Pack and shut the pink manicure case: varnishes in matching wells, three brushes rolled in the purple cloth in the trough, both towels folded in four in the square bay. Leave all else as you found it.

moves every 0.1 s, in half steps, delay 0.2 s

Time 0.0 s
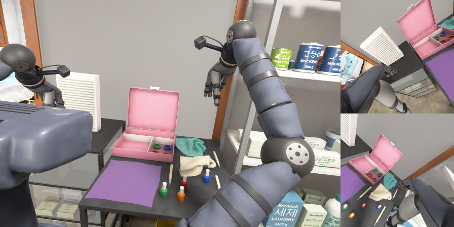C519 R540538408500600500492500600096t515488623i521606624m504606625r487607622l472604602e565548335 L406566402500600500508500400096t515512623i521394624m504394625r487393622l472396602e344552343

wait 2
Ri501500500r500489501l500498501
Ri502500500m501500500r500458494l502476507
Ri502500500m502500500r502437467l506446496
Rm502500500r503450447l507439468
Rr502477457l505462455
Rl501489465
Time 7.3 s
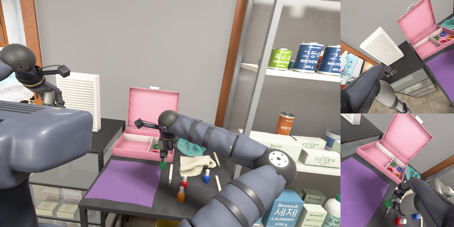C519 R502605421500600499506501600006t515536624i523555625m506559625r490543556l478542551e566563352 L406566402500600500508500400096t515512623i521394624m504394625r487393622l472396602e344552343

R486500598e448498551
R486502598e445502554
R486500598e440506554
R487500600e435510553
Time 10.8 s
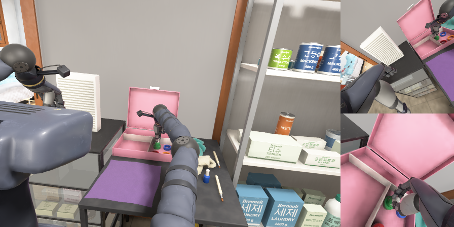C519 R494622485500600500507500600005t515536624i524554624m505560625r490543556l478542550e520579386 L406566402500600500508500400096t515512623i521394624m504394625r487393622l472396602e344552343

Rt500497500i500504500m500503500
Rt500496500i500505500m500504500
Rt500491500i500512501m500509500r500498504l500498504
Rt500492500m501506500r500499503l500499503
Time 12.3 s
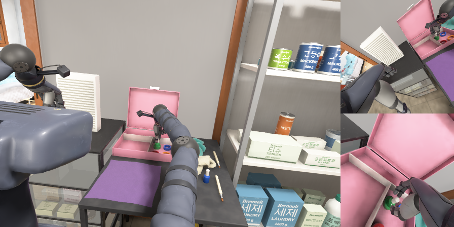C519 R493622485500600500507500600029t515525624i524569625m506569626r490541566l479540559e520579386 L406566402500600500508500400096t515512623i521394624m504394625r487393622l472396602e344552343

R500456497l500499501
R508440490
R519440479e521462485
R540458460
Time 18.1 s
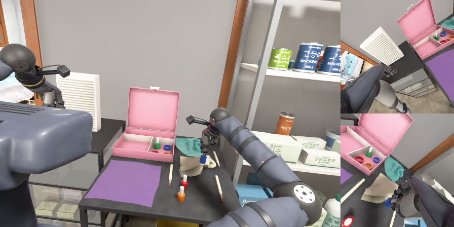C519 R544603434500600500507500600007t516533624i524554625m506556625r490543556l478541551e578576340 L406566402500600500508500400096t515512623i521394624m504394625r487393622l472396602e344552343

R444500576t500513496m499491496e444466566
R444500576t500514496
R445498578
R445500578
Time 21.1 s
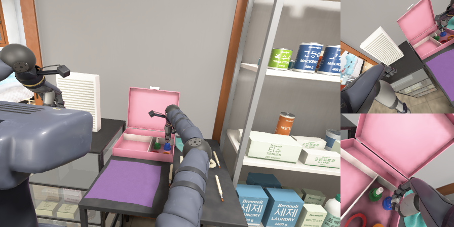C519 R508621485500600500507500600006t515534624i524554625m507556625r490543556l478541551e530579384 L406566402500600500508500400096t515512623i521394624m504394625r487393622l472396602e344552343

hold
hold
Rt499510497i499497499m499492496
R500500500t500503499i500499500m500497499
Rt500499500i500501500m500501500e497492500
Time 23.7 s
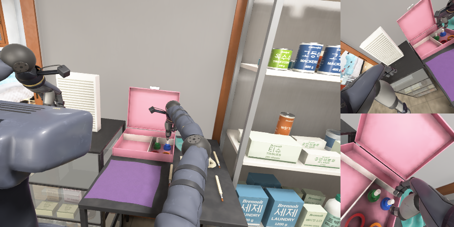C519 R508612483500600500507500600030t515524624i524569625m506569626r490540566l479539560e531573381 L406566403500600500508500400096t515512623i521394624m504394625r487393622l472396602e343552343

R526496408e599470435
R524498402e592480433
R523500401e585488433
R525500399e578496433
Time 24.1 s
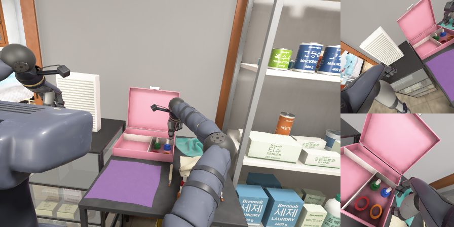C519 R513608466500600501507499600030t515524624i524569625m506569626r490540566l479539560e551567369 L406566402500600500508500400096t515512623i521394624m504394625r487393622l472396602e344552343

R527502400e570504433
R526502401e565510432
R526500401e560518433
R526500401e556524434
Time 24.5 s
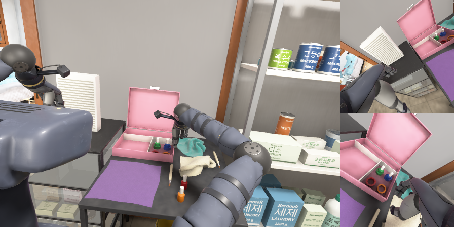C519 R518608445500600501507499600030t515524624i524569625m506569626r490540566l479539560e567567354 L406566402500600500508500400096t515512623i521394624m504394625r487393622l472396602e343552343

R525502399e550528433
R526502401
R523512411
R519526423
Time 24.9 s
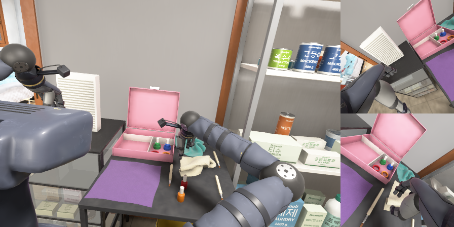C519 R523608424500600501507499600030t515524624i524569625m506569626r490540566l479539560e578574339 L406566402500600500508500400096t515512623i521394624m504394625r487393622l472396602e344552343

R513542449
R507552478
R501556494
R499552498
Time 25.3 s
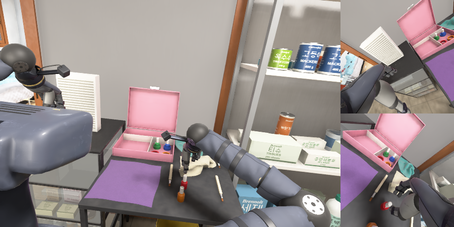C519 R527614410500600501507499600030t515524624i524569625m506569626r490540566l479539560e584583331 L406565402500600500508500400096t515512623i521394624m504394625r487393622l472396602e344552343

R502532499
R502512499
hold
hold
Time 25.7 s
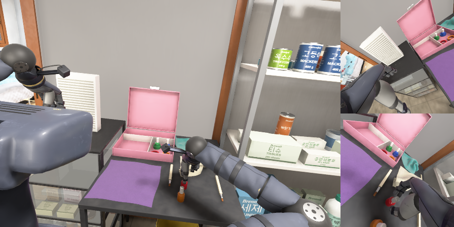C519 R527623409500600500507500600030t515524624i524569625m506569626r490540566l479539560e585586330 L406566402500600500508500400096t515512623i521394624m504394625r487393622l472396602e344552343

Rt500503500i500497500m500496500
Rt500505500i500495500m500494500
Rt500505500i500495500m500494500
Rt500505500i500495500m500494499
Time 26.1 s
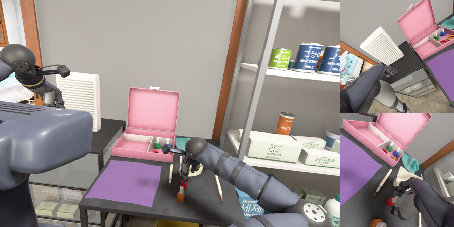C519 R527623409500600500507500600025t515527624i524567625m506566626r490540566l479539560e585586330 L406566402500600500508500400096t515512623i521394624m504394625r487393622l472396602e344552343

Rt500504500i500495500m500494499
Rt500504500i500495500m500494500
Rt500505500i500495500m500495500
Rt500505500i500495500m500495500
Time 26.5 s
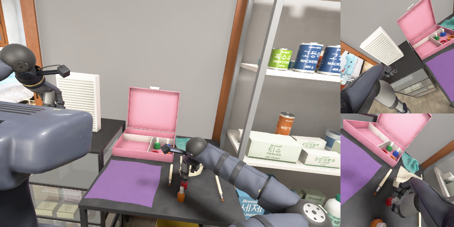C519 R527623409500600500507500600012t515532625i524560626m506559625r490540566l479539560e585586330 L406566402500600500508500400096t515512623i521394624m504394625r487393622l472396602e344552343

Rt499500500i500494500m500500499
Rm500500499
Rt500508498i499498499m500496498
Rt501514496i499498498m500494498r500500497l500500497
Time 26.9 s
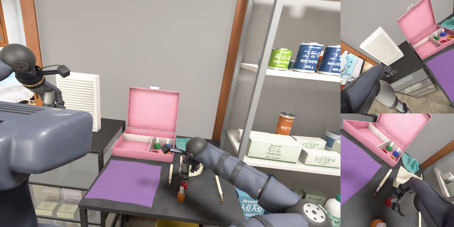C519 R527623409500600500507500600009t515532625i524555626m506558625r490540566l479539560e585586330 L406566402500600500508500400096t515512623i521394624m504394625r487393622l472396602e344552343

Rt502514496i499498498m499494498
Ri499495498m499493497r500500497l501500497
Rt501511497r500500497l501501498
Rl501501498
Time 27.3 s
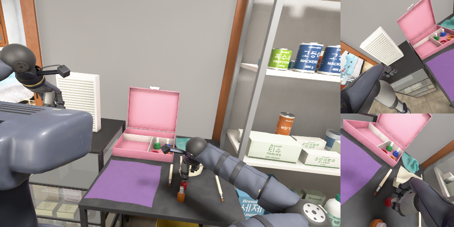C519 R527623409500600500507500600006t516535624i524557625m506557626r490540563l479539557e585586330 L406566402500600500508500400096t515512623i521394624m504394625r487393622l472396602e344552343

Rr500500497l500500498
R500498500r500501497l500500498
R500480500
R498458501r500501497l500501498e497480502
R498440501e493472505
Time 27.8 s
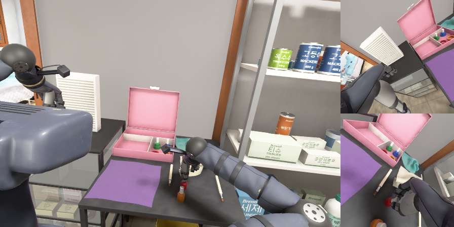C519 R527623409500600500507500600006t516535625i524556625m506557626r490540559l479540554e585586330 L406566402500600500508500400096t515512623i521394624m504394625r487393622l472396602e344552343

R498430501e492470506
R490432514r500501499l500501499e484462519
R480440534e474450533
R466462556
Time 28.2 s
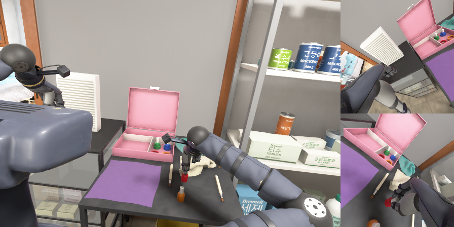C519 R527610410500600500507500600006t516535625i524556625m506557626r490541557l478541552e582579332 L406566402500600500508500400096t515512623i521394624m504394625r487393622l472396602e344552343

R455484571r500501499l500500499
R450498579
R450500582t501513496i498494498m500492497
R450500582t501514495i498493498e440468564
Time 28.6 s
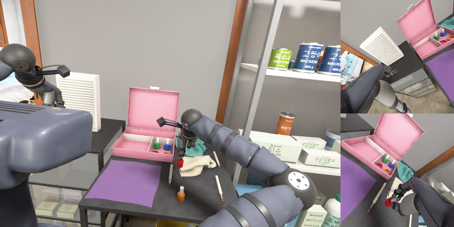C519 R519603423500600500507500600006t516535625i524556625m506557626r490542556l478542551e573568345 L406566402500600500508500400096t515512623i521394624m504394625r487393622l472396602e344552343

R449500580t501515495e438472561
R449500580i498493497m499491496e435480561
R450500582e431488561
R450502582e427496559
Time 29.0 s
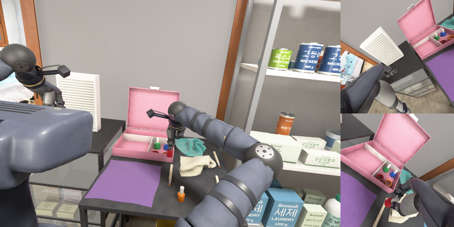C519 R508603440500600499507501600006t516535624i524556626m506557626r490542556l478542551e559562359 L406565402500600500508500400096t515512623i521394624m504394625r487393622l472396602e344552343

R450502582e425502557
R455508576e429508552
R461520566e436514545
R475536544e460520530
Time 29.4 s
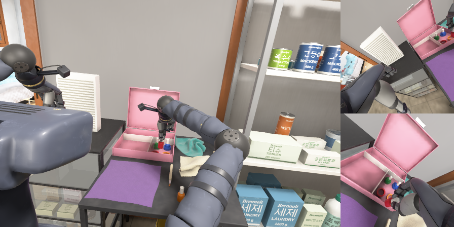C519 R497603458500600499507501600006t516535624i523556625m505557626r490542556l478542551e543562371 L406565402500600500508500400096t515512623i521394624m504394625r487393622l472396602e344552343

R489548520e489520515
R501552504t500513496i499494498m500493497e506518505
R503548500t500510496i499495498m501494497
R502530499
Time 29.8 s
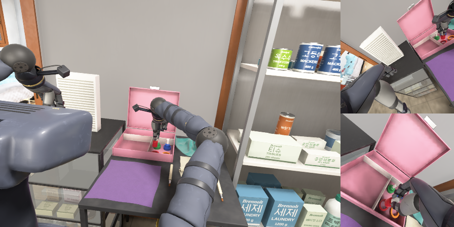C519 R492611466500600500507500600006t516535624i523556625m505557626r490542556l478542551e538566376 L406566403500600500508500400096t515512623i521394624m504394625r487393622l472396602e344552343

hold
Rt500511497
hold
hold
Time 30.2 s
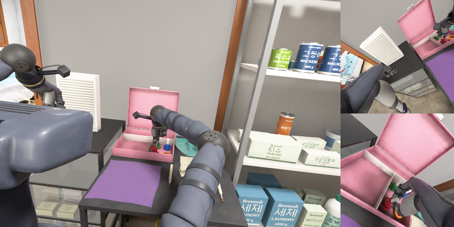C519 R492617466500600500507500600007t515535624i524556625m507557626r490542556l478542551e539568376 L406566403500600500508500400096t515512623i521394624m504394625r487393622l472396602e344552343

R501502502
R501506502
R501510502
R500510500
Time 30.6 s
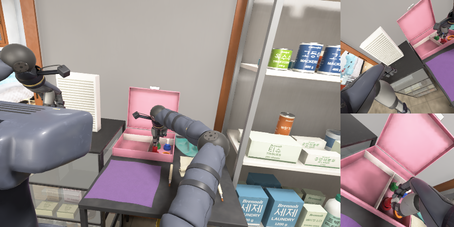C519 R492617466500600500507500600007t515534624i524556625m507557626r490542556l478542551e539568376 L406566402500600500508500400096t515512623i521394624m504394625r487393622l472396602e344552343

R500510500
R500512500
R502512499
R502512499
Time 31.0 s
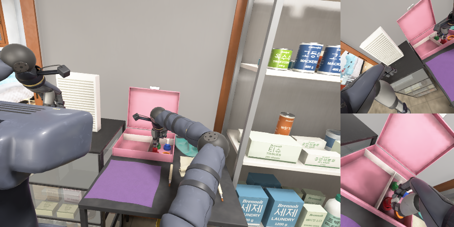C519 R493620466500600500507500600007t515534624i524556625m507557626r490542556l478542551e540569376 L406566402500600500508500400096t515512623i521394624m504394625r487393622l472396602e344552343

R500508500i499496499
hold
hold
Rt500510498i499496499m499494498
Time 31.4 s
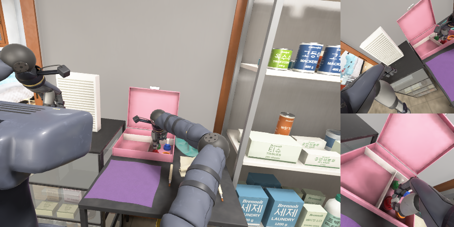C519 R493622466500600500507500600007t515535624i524556625m507557626r490542556l478542551e540570377 L406566402500600500508500400096t515512623i521394624m504394625r487393622l472396602e344552343

Rt500504499i500499499m500498499
Rt500499500i500501500m500501500
Rt500498500i500502500m500502500
Rt500497500i500503500m500503500
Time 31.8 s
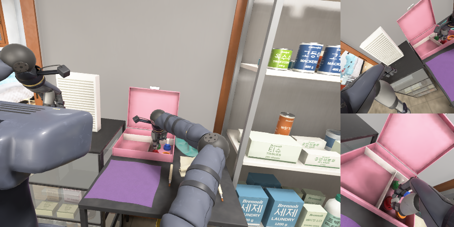C519 R493622466500600500507500600008t515534625i524557625m507558626r490542556l478542551e540570377 L406566402500600500508500400096t515512623i521394624m504394625r487393622l472396602e344552343

Rt500496500i500504500m500504500
Rt500491499i500511500m500510499r500500503l501499503
Rt500493499r500499503
Rr500498507l501498506
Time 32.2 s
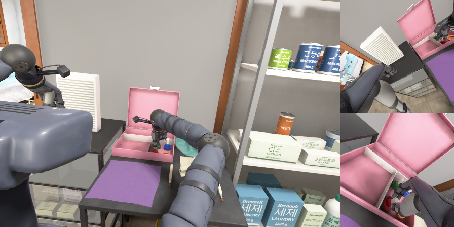C519 R493622466500600500507500600016t515530625i524561625m507562626r490542556l478542551e540570377 L406566402500600500508500400096t515512623i521394624m504394625r487393622l472396602e344552343

Rt500499500r500500504l500499504
Rr500500504l500500503
Rr500500502l500500502
hold
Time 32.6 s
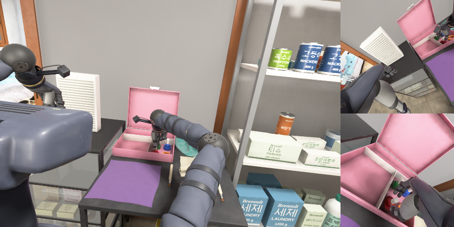C519 R493622466500600500507500600030t515524624i524569625m507569625r490541562l478540557e540570377 L406566402500600500508500400096t515512623i521394624m504394625r487393622l472396602e344552343

Rr500500502l500500502
hold
Rr500500502l501500501
R500482500r500499501
R500458497
R504442488l500499500
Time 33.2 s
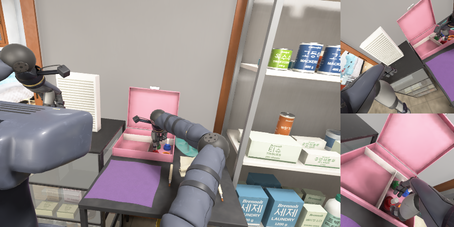C519 R493620466500600500507500600030t515524624i524569625m507569625r490541566l479540559e540570376 L406566403500600500508500400096t515512623i521394624m504394625r487393622l472396602e344552343

R509438474e512468479
R521454451e536468465
R532476424
R539492409
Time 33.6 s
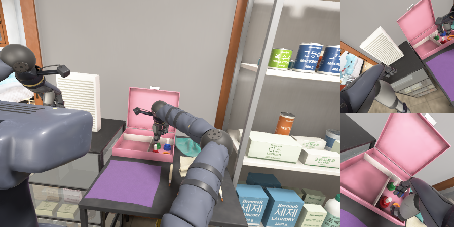C519 R495609460500600500507500600030t515525624i524569625m507569625r490540566l479539559e544564372 L406566403500600500508500400096t515512623i521394624m504394625r487393622l472396602e344552343

R541498405
R540502404e571502438
R538502405e566506434
R540500404e563514433
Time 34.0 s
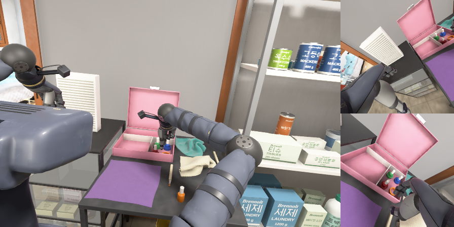C519 R503608440500600501507499600030t515525624i524569625m507569625r490540566l479539559e560563359 L406566402500600500508500400096t515512623i521394624m504394625r487393622l472396602e344552343

R540500404e562524435
R540500404e558528432
R540500404
R540500404
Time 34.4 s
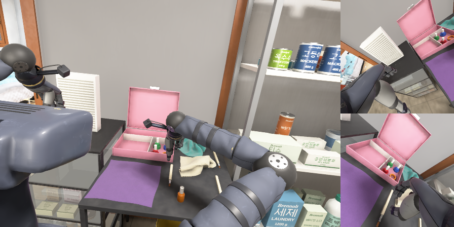C519 R512608419500600501507499600030t515525624i524569625m507569625r490540566l479539559e574568344 L406566402500600500508500400096t515512623i521394624m504394625r487393622l472396602e344552343

R538502405
R537512413
R532524424
R520540449
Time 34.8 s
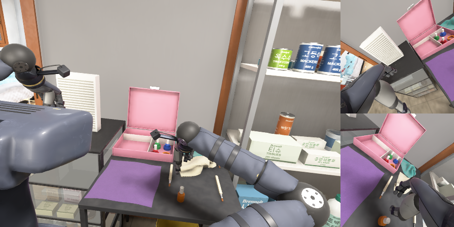C519 R520609399500600501507499600030t515525624i524569625m507569625r490540566l479539559e584580330 L406566402500600500508500400096t515512623i521394624m504394625r487393622l472396602e344552343

R508552477
R503556493
R500552500
R500534500
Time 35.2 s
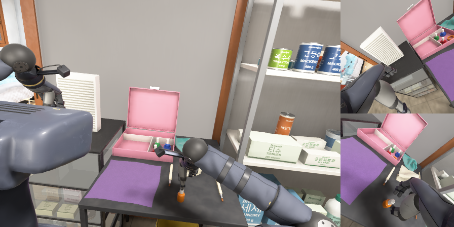C519 R523619392500600500507500600030t515525624i524569625m507569625r490540566l479539559e587590324 L406566402500600500508500400096t515512623i521394624m504394625r487393622l472396602e344552343

hold
hold
hold
Rt500504500i500495500m500495500
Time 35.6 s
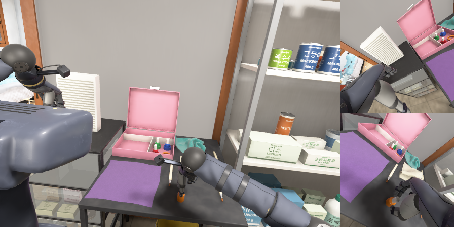C519 R523623392500600500507500600030t515525624i524569625m507569625r490540566l479539559e587591323 L406566402500600500508500400096t515512623i521394624m504394625r487393622l472396602e344552343

hold
Rt500504500i500494500m500495500
Rt500504500i500494500m500495500
Rt500504500i500494500m500495500
Ri500494500m500495500
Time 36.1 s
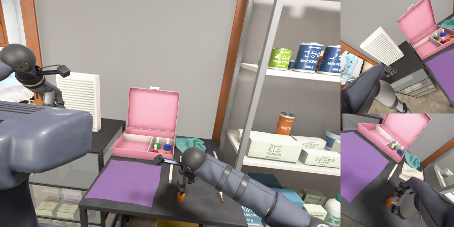C519 R523623392500600500507500600019t515529624i524563626m507563625r490540566l479539559e587591323 L406566402500600500508500400096t515512623i521394624m504394625r487393622l472396602e344552343

Rt500504500i500494500m500495500
Rt500504500i500494500m500495500
Rt500502500i500494500m500497500
Rt500504499i499498499m499498499
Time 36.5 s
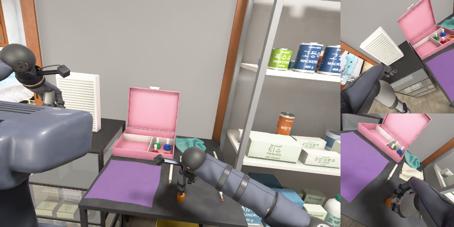C519 R523623392500600500507500600009t515533625i524556626m507558626r490540566l479539559e587591323 L406566402500600500508500400096t515512623i521394624m504394625r487393622l472396602e344552343

Rt500509497i498496498m499496498r500500498l500501498
Rt501515495i498495497m499494496r500500497l501500497
Ri499494497l501500497
Rt501514496i499492497m500492497r500500497l501501497
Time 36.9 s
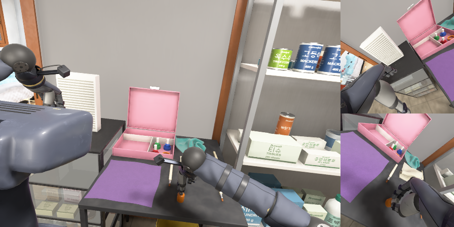C519 R523623392500600500507500600007t515534624i523555626m506557625r490540564l479539558e587591323 L406566402500600500508500400096t515512623i521394624m504394625r487393622l472396602e344552343

Rt501513496m500492497r500500497l500500498
Ri498493498l500500498
Rr500500497l500500498
R500490500
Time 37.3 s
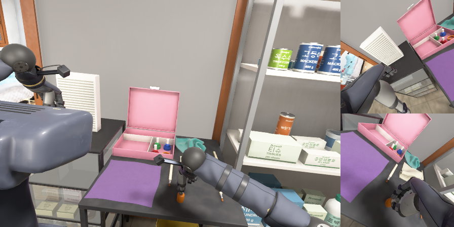C519 R523623392500600500507500600005t515535624i524553625m506557626r491540561l479539555e587591323 L406566402500600500508500400096t515512623i521394624m504394625r487393622l472396602e344552343

R500468500r499501497l500501498
R500444500
R498428501e495462506
R496428512r500501499l500501499
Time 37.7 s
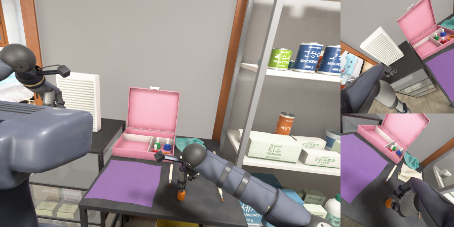C519 R523617392500600500507500600006t515535624i524553626m506557626r490541558l479540552e587589324 L406566402500600500508500400096t515512623i521394624m504394625r487393622l472396602e344552343

R492436537
R484456565
R481480587r500501499
R479496595
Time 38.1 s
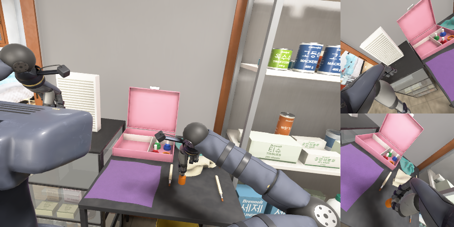C519 R521604400500600500507500600005t515535624i524553626m506557626r490541557l478541551e583577330 L406565402500600500508500400096t515512623i521394624m504394625r487393622l472396602e344552343

R479500598e460456558
R478500601e454460559
R478500601e451468562
R478502601e449476563
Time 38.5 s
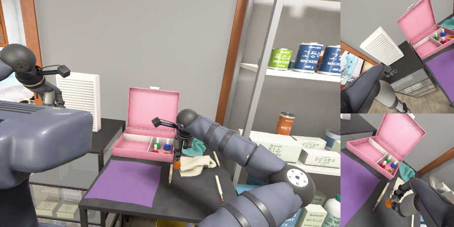C519 R516603421500600499507501600005t515535624i524553626m506557626r490542556l478541551e574568343 L406566402500600500508500400096t515512623i521394624m504394625r487393622l472396602e344552343

R478502601e446482562
R480502600e442488563
R478500601e437494564
R479502598e433500562
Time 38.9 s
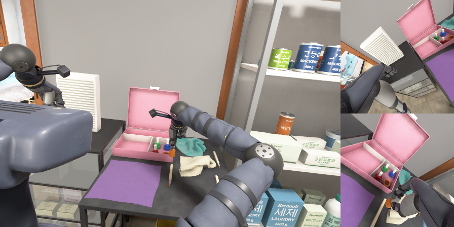C519 R512603443500600499507501600005t515535624i524553626m506557626r490542556l478541551e562563357 L406566402500600500508500400096t515512623i521394624m504394625r487393622l472396602e344552343

R480510593e434508559
R485524576e447516550
R491542546e473520531
R498554518e498522514
